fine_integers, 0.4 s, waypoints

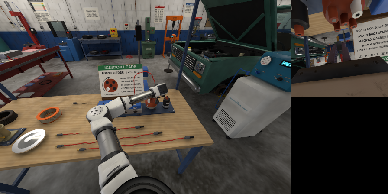R 919 -107 197, 80 6 -59, -9 100 -2, 14. Base. Camera 256 -3 653, 79 -3 -62, -4 -100 0
91852,-10661,19672,-1105,22026,220,1404,0,0,0

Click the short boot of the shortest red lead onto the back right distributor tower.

92921,-10533,19106,-1000,21821,157,49,-6,-6,1
